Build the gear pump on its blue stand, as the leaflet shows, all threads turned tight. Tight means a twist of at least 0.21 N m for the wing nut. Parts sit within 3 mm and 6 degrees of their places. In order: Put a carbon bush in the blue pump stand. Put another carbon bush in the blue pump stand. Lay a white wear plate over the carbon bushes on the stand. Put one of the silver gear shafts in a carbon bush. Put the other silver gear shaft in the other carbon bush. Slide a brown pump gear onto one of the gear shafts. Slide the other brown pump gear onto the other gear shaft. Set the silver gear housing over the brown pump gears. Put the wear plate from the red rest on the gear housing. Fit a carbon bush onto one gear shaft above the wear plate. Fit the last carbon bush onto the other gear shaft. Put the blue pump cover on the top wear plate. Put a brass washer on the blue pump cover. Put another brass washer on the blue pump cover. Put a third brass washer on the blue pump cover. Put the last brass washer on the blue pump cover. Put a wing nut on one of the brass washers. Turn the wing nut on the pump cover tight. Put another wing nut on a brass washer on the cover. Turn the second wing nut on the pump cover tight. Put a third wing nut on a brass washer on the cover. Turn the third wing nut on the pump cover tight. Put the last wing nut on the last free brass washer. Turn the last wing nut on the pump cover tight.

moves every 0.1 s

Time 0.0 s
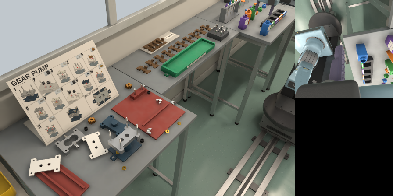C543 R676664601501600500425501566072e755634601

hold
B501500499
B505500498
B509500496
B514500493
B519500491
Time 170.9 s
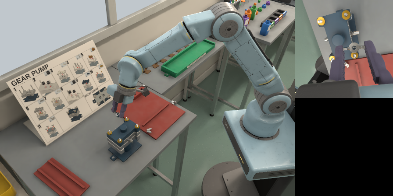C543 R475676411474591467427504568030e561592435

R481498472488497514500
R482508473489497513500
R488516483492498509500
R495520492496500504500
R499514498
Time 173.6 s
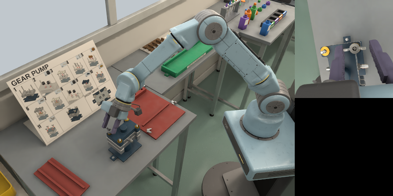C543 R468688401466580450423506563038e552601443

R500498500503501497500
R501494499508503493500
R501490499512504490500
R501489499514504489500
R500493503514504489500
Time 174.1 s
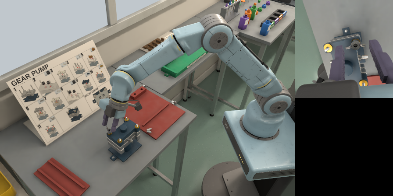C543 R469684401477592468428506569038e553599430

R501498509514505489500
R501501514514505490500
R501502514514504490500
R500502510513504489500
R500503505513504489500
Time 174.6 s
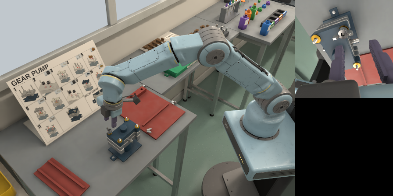C543 R469684408495600493435502576038e550605419

R500504502511503491500
R500506499
R500507500
R500506500500500500500
R500505500
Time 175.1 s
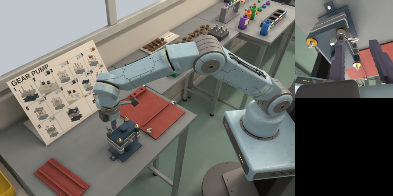C543 R469687407501600500437500577038e546610415

hold
hold
hold
R500500491
R499500483
R492500481
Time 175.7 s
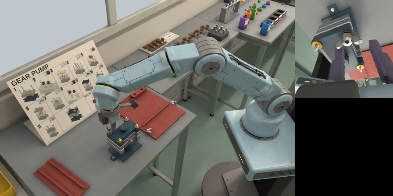C543 R469688404501600501437500577038e546611413

R484500486
R480500494
R481501504
R485500514
R492500519
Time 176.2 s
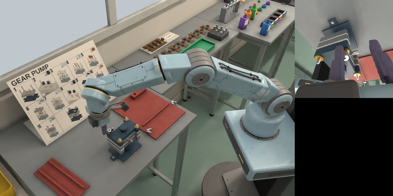C543 R460688403501600500437500577038e539620414

R503500521
R512500519
R518500512
R521500503
R519500492
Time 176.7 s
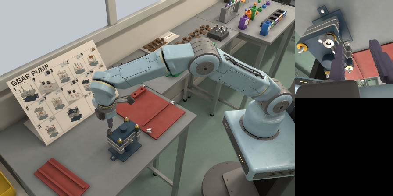C543 R467688410501600500437500577038e544612417

R513500484
R504500480
R495500479500500500500
R486500483
R481500490
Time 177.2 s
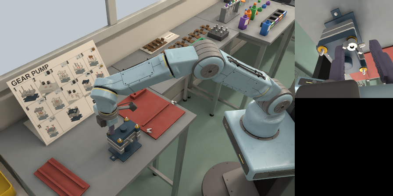C543 R467688401501600501437500578038e544613412

R480501500
R482500510
R490500517
R498500521
R509500520e507486506
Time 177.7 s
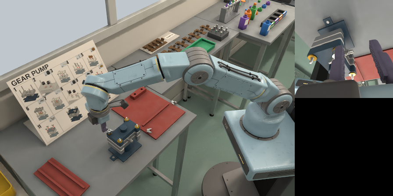C543 R460688406501600500437500577038e539619416

R516500516
R520499507
R520499498
R515500487
R508500481
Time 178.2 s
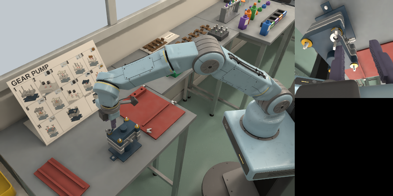C543 R469688408500600500437500578038e546610415

R498500478
R489500481
R483501487
R479501495
R481501506
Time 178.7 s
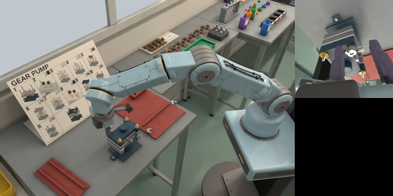C543 R463688400501600501437500577038e542617412

R486500515
R495500520
R504500522
R513500517
R519499511
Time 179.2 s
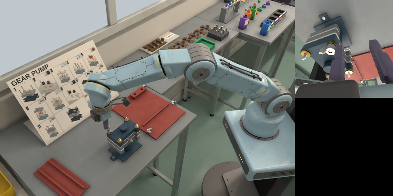C543 R463688409501600500437500577038e541616416

R521499501
R519500491
R511500483
R503500479
R492500480
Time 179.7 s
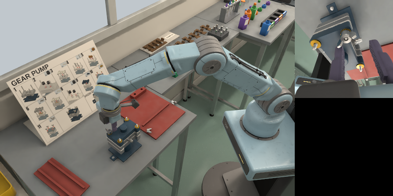C543 R470688405500600501437500578038e546610414

R484501484
R480501492
R480501502
R484500512
R490500518
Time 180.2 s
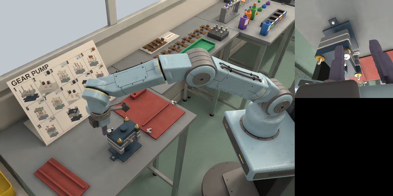C543 R461688402501600500437500577038e540620413

R500500521
R510500520
R518499514
R521499506
R519500495
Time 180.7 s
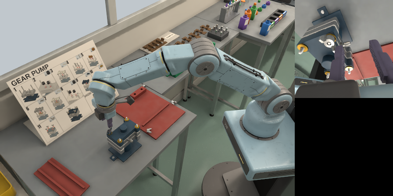C543 R466688411500600500437500578038e544612417

R515500487
R509500485
R502499486
R497499488
R496499487
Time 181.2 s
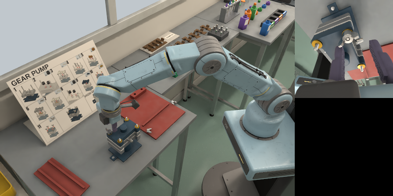C543 R470688405501600501437500578038e546610414

R497498488
R497498489
hold
R498498490
hold
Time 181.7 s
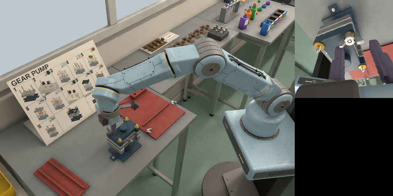C543 R469688404502600502437499578038e546611413

hold
R500499495
R502497501498500501500
R502485506498502500500
R502476513499504498500e505492505
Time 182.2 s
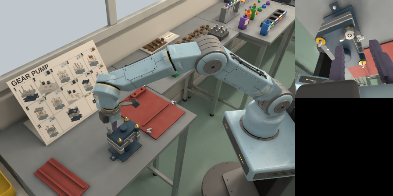C543 R470684405502600501439501579038e547609414

R505482525499509496500
R508496536498513493500
R509506544498516492500
R510512544498516492500
R510515542498516492500
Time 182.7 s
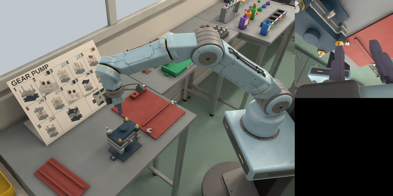C543 R476684426514599495462510592038e547607423

R510516543498516492500
R510516543499516492500
R510515543499516492500
R509515542498516492500
R509516543498516492500
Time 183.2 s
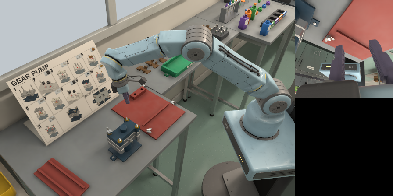C543 R481693449526596485494517598038e542612436

R509515543498516492500
R510515542498516491500
R510515543499516491500
R509515542499516492500
R509515542498516492500e492522527
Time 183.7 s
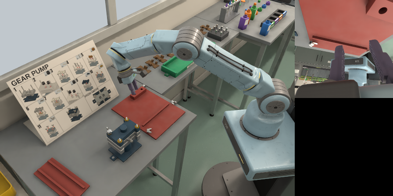C543 R487701472534590473527518595038e538621451

R509515542498516492500
R508516542499516492500
R509516542499516492500
R509515542498516492500
R508514539498515493500
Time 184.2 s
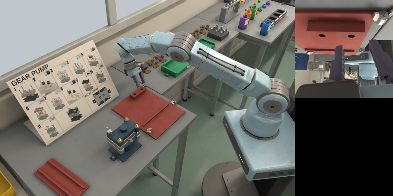C543 R492709495537583459557515581038e535636469

R507511532499512494500
R505508521499508496500
R502504510
R500501503500501500500
hold
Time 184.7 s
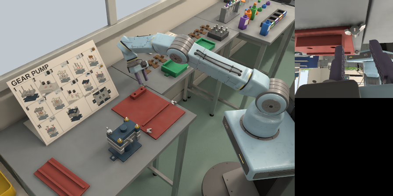C543 R494712503536581454565513575038e536644478

R500500500
R500501500
R499506500500499499500
R499512500
R499514500
R500511500
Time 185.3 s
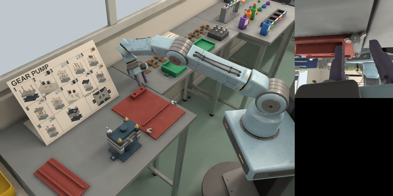C543 R494716503537581455565512575038e536647479

R500508500
R500505500
R500502501
R501502501
hold
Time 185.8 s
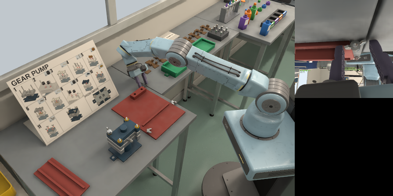C543 R494718503537581455565512575038e535649479

hold
R501502500500500500462
hold
hold
hold
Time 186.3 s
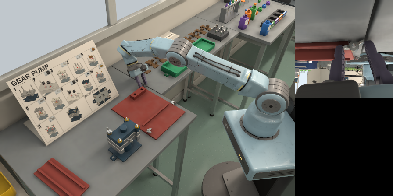C543 R494718504537581455565512575031e536649479

hold
hold
hold
hold
R500491497500499501500
R499480493501499502500
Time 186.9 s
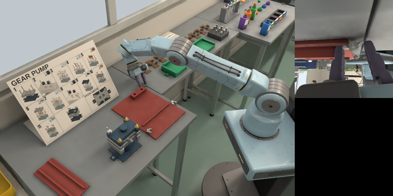C543 R494716503537582455564513576030e536647479

R498472483503498507500
R497473474506497512500
R496477468508496515500e509445457
R495483467508496516500e512452457
R495487467507496517500e515457460
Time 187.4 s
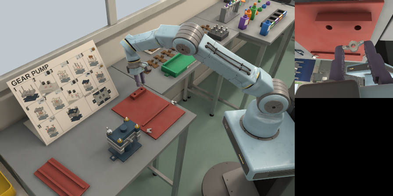C543 R492704488517593468555518581030e539622461

R496488466508496517500e517460463
R496489466508496516500
R495489467508496516500
R495489467508496517500
R495488466508495517500
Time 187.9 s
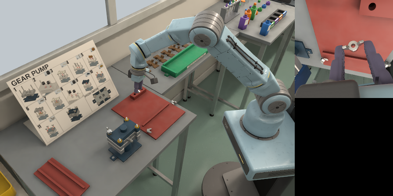C543 R489698469489598483542520588030e550603443

R495488466508496516500
R494488466508496517500
R495488467508496517500
R495488466508496517500
R495488466508496516500
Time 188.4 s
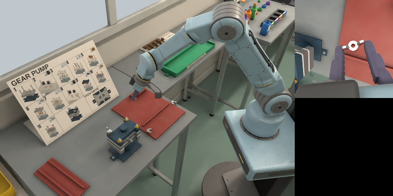C543 R486691451460592495529518594030e562591432

R495488466507495516500
R496489472506496514500
R497491479505498511500
R497493481505498509500
R497493481505498509500
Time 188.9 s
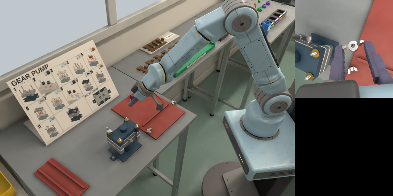C543 R483686437441581502520512597030e570586433

R497492479505497511500
R497490476505497512500
R496488472505496514500
R496488466507496515500
R496494471506497514500
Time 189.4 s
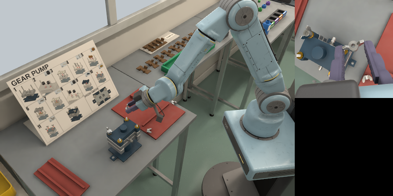C543 R481681422423564506512505599030e570585439

R497502479504497510500
R498506489502498506500
R500504495
R501501499
hold
